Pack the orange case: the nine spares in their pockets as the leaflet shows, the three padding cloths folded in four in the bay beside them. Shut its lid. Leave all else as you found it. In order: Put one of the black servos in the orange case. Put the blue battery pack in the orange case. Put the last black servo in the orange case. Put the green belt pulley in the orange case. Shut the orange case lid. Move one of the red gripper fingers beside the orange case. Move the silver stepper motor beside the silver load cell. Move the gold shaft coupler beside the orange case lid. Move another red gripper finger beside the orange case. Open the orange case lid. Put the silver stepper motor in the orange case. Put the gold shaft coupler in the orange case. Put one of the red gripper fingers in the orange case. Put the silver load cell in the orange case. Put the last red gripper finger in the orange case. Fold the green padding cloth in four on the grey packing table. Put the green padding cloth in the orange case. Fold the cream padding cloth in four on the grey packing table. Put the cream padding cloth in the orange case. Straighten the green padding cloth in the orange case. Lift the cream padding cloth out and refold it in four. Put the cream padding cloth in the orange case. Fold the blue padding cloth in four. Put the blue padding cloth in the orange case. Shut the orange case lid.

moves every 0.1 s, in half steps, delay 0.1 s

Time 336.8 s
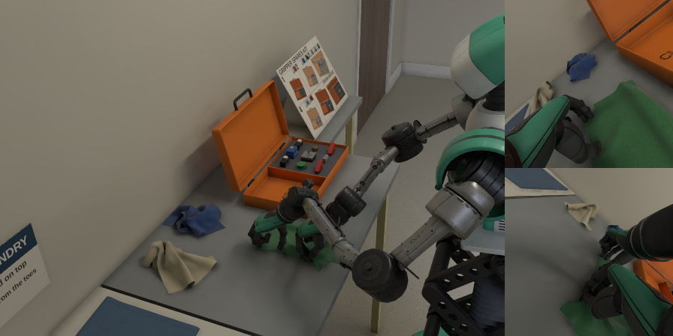C531 R523756556501600500408501539000t516547620i523556625m502552622r490543556l478542551e595702616 L494755571499600501592502462043t515482624i524424625m506424625r490460566l479461560e553709483

hold
hold
hold
hold
hold
hold
Lt501501501
hold
hold
hold
hold
L499508498
Lt501502500
hold
L502510499t500502500
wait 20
Lt501503501
hold
hold
hold
hold
hold
hold
Lt500503500
hold
hold
L501508497
hold
L502510499
hold
hold
hold
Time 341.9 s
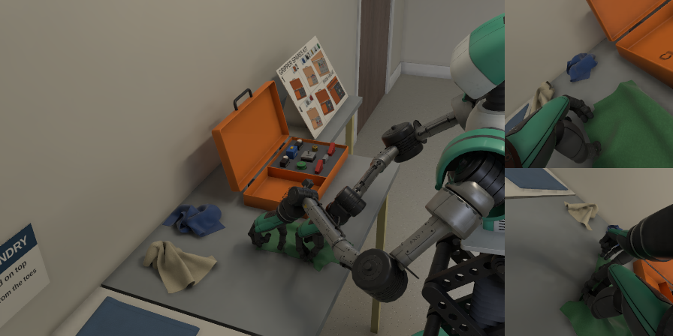C531 R523756556501600500408501539000t516547620i523556625m501552622r490543556l478542551e595702616 L494755571498600501592502462043t515482624i524424625m506424625r490460566l479461560e553709483

hold
hold
Lt501503500
hold
hold
L501508497
hold
L501510497
hold
hold
hold
hold
L502510499
hold
Lt501502501
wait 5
L502508499
hold
L502510499
Lt501503501
hold
hold
hold
hold
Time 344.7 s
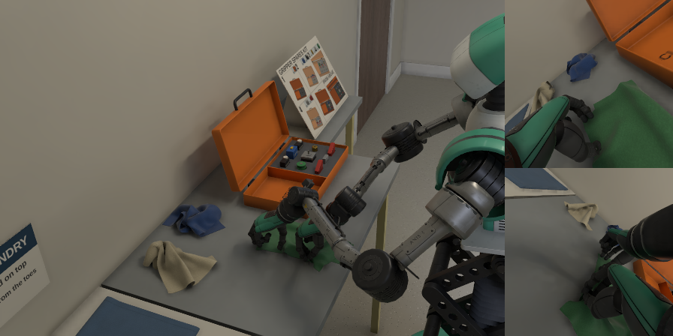C531 R523756556501600500408501539000t516547620i523556625m501552622r490543556l478542551e595702616 L494755571499600501592502462043t515482625i524424625m506424625r490460566l479461560e553709483

L501510497t501504500
hold
hold
hold
Lt500504500
hold
L502510499
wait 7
L502512499
hold
L501510497
hold
Lt501503501
hold
hold
hold
hold
hold
L502510499
hold
Lt500503500
hold
